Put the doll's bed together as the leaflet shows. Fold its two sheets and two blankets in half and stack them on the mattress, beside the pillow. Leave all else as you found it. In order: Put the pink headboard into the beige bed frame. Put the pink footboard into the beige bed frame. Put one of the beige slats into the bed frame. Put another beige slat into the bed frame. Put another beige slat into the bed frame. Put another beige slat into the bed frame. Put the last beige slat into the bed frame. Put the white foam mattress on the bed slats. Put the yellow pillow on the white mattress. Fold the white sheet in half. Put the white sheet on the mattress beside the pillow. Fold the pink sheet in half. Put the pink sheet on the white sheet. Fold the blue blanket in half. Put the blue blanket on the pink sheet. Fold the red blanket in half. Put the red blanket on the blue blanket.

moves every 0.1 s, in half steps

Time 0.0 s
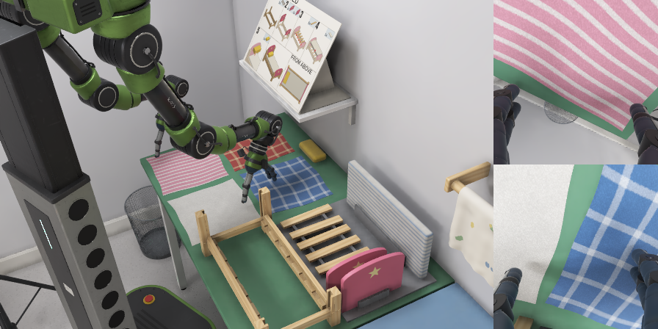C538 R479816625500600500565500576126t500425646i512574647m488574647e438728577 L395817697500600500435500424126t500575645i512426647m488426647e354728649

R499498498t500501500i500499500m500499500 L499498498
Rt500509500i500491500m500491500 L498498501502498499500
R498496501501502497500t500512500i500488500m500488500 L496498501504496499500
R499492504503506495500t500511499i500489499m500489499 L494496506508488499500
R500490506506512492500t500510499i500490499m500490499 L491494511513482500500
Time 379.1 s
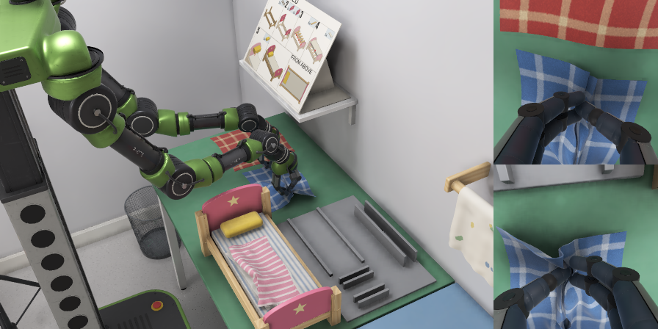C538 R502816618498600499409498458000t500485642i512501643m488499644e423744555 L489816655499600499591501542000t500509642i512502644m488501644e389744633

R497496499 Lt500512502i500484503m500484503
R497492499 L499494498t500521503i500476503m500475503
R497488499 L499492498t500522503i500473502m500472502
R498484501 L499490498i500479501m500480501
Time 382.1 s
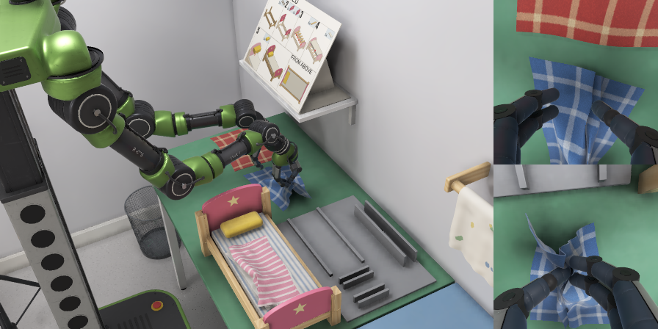C538 R503808619498600499409498458000t500485642i512501643m488499644e423744555 L487811653498600499591502542038t500528645i512472646m488472646e386746632

R508520499 L468506487
R508520499 L468506487499500504500
R508520499 L468506487
R510520499 L470508487497500503500
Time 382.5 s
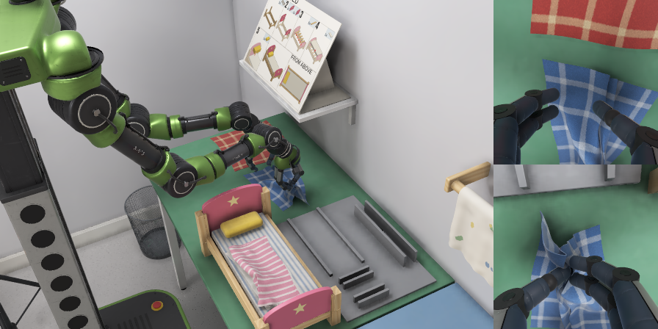C538 R504812619498600499409498458000t500485642i512501643m488499644e424743556 L482812651497600499591503542039t500529645i512472646m488472646e382748631

R508522497 L470510487497500503500
R508522497 L470510487
R506520498 L470512487499500503500
R506520500 L472512486499500503500
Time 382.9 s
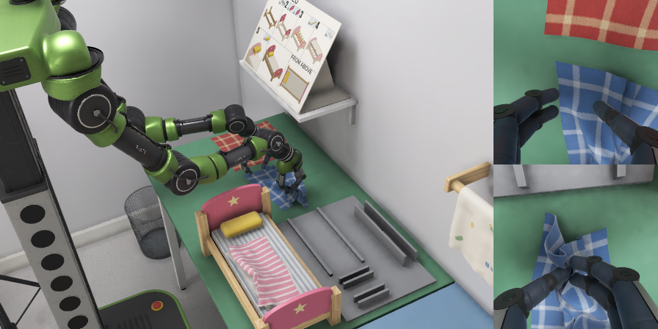C538 R506816618498600499409498458000t500485642i512501643m488499644e426742557 L477815649495600497591505542039t500529645i512472646m488472646e378750630

R506522498 L473512488
R506522498 L470514487499500503500
R506522498 L473512488499500503500
R506518500 L473512488
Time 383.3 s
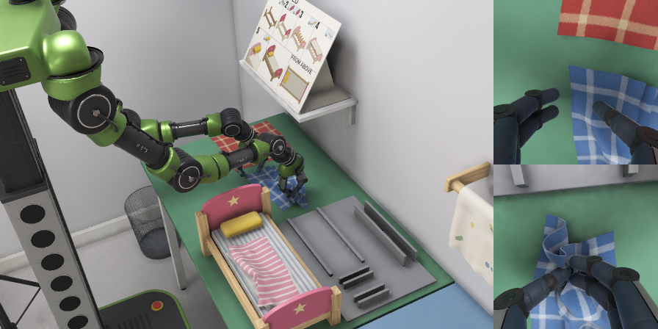C538 R507820618498600499409498458000t500485642i512501643m488499644e428741558 L472817647494600497591507542039t500529645i512472646m488472646e374751629

R504516499 L477510489499500503500
R504512499 L480508492
R501508497
L492502496
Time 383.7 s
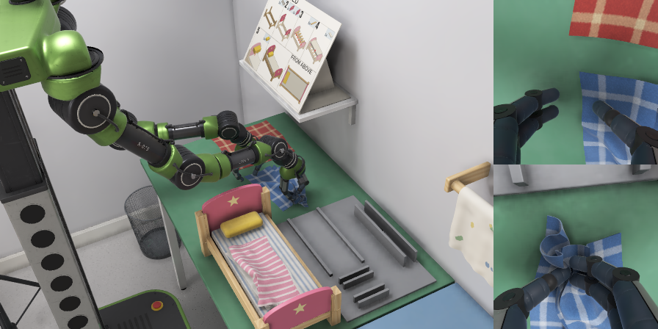C538 R508822618498600499409498458000t500485642i512501643m488499644e430739559 L469819646493600496590508542039t500529645i512472646m488472646e372752629

hold
L497498499
R497500499
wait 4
Rt500511497i500497499m500495497
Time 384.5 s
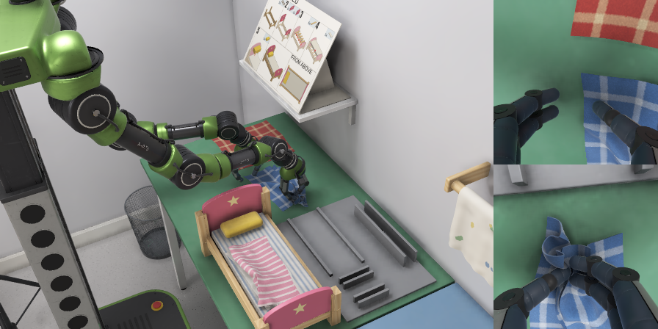C538 R508823618498600499409498458000t500485642i512501643m488499644e430739559 L469819646493600496590508542039t500529645i512472646m488472646e371752629

Rt500501501i500509502m500510501
Rt500495502i500517503m500519502
Rt500492503i500517503m500520502
Rt500491503
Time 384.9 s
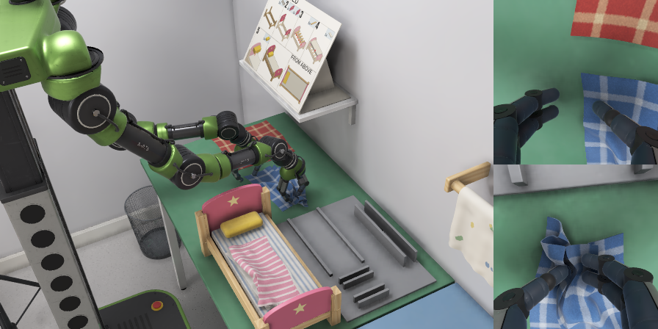C538 R508823618498600499409498458019t500481645i512517646m488517646e430739559 L469819646493600496590508542039t500529645i512472646m488472646e371752629

Ri500505501m500506501
Rt500496501
hold
hold
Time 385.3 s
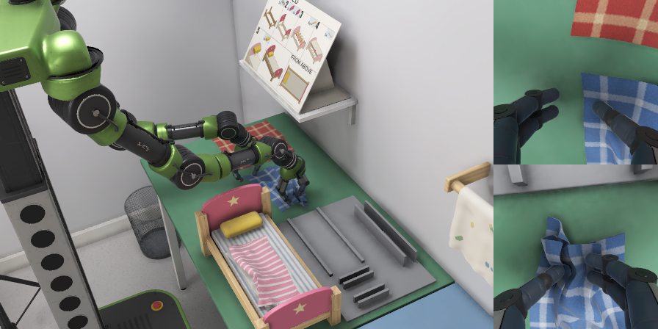C538 R508823618498600499409498458026t500477646i512520647m488520647e430739559 L469819646493600496590508542039t500529645i512472646m488472646e371752629

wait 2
R500496500t500499500
R500494500
R498488501t500500501
R497484499t500501500
R497478499t500502500
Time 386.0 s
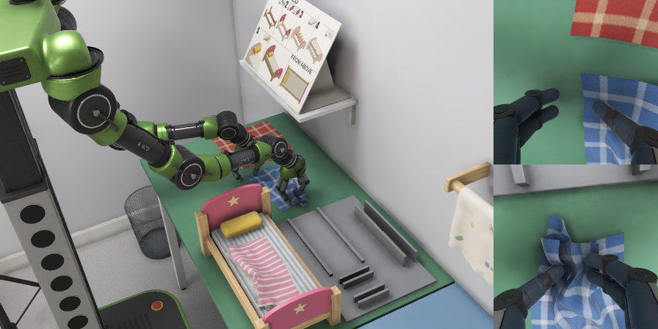C538 R508821619498600499409498458026t500477646i512520647m488520647e429740559 L469819646493600496590508542039t500529645i512472646m488472646e371752629

R498476501499500503500t500502499
R499474503
R501474504499500504500
R503474508497500505500
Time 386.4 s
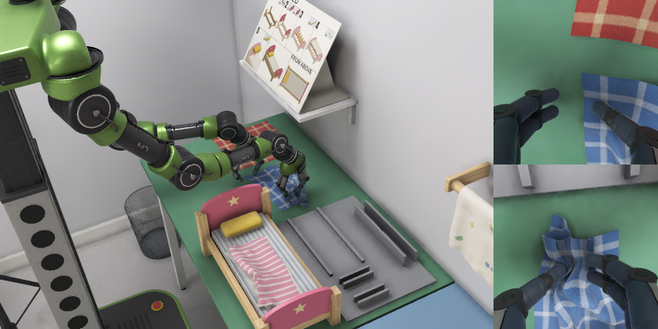C538 R508817619497600499409496458024t500479645i512520647m488520647e429740558 L469819646493600496590508542039t500529645i512472646m488472646e371752629

R505474509497500505500
R505476509496500506500
R504480507497500505500
R504484505497500505500
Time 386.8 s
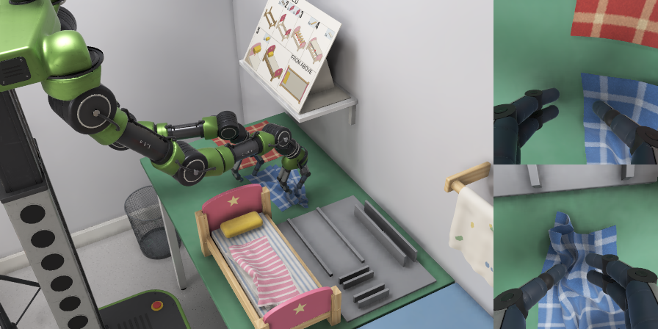C538 R509814620493600497410493458024t500479645i512520647m488520647e432737561 L469819646493600496590508542039t500529645i512472646m488472646e371752629

R501488504
hold
hold
hold
R495498497t500492500i500508500m500508500
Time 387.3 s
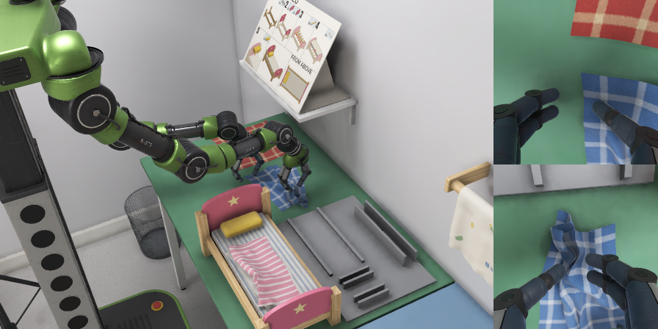C538 R510813621492600496410491458024t500479645i512520647m488520647e433736562 L469819646493600496590508542039t500529645i512472646m488472646e371752629

R492498496 L497500499
R485500494 L498502501
R479500492
R472500490 L500502500
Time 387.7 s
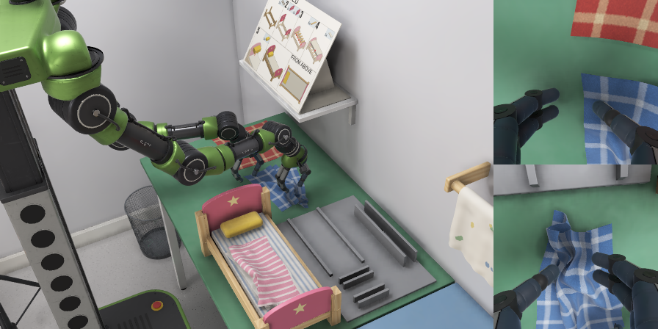C538 R508813620492600496410491458039t500471645i512528647m488528647e431738560 L469819646493600496590508542039t500529645i512472646m488472646e371752629

R467500490 L500502500
R464500487
R464500487 L498502501501500502500
R464500487 L498504501
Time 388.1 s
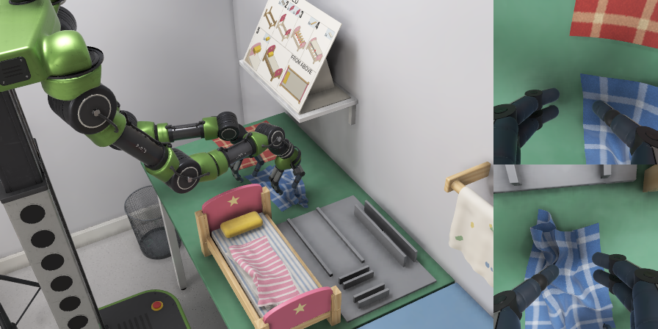C538 R502813619492600496410491458040t500471645i512528647m488528647e426742557 L469819646492600496590509542039t500529645i512472646m488472646e372752629

R464502487
R465500488 L497504499
R465502488 L499502498
R465504490 L499504498
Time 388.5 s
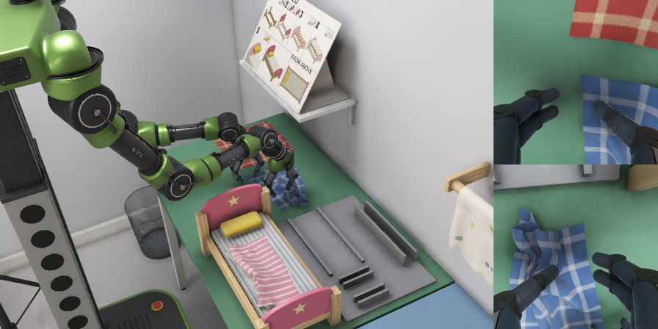C538 R497813617492600496410491458040t500471645i512528647m488528647e421745554 L469820646492600496590509542039t500529645i512472646m488472646e372752629

R467508490
R469514489 L498504501
R472518490
R476524491 L498504501
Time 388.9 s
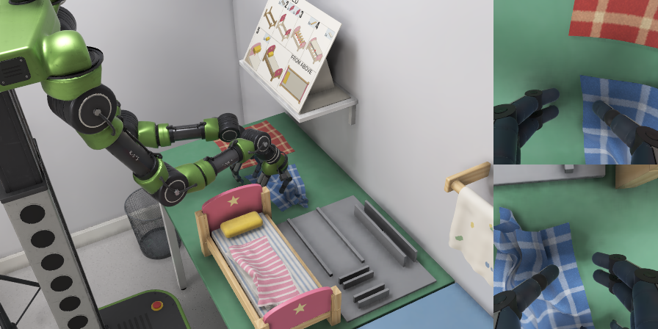C538 R492815615492600496410491458040t500471645i512528647m488528647e417748551 L469821646492600496590509542039t500529645i512472646m488472646e372752629

R479526492
R485526494 L497502499
R488524496 L497502499
R492520496
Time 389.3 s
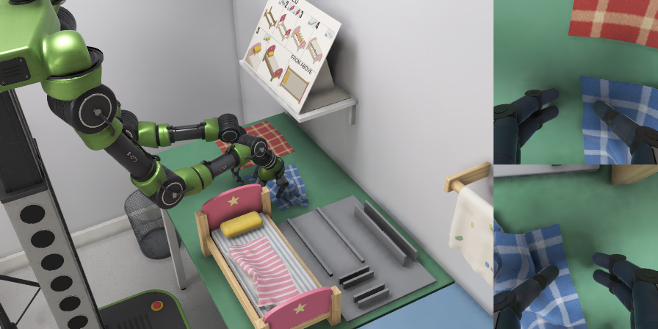C538 R489820614492600496410491458040t500471645i512528647m488528647e415749550 L469822646492600496590509542039t500529645i512472646m488472646e373752629

R495514497 L499502498
hold
hold
hold
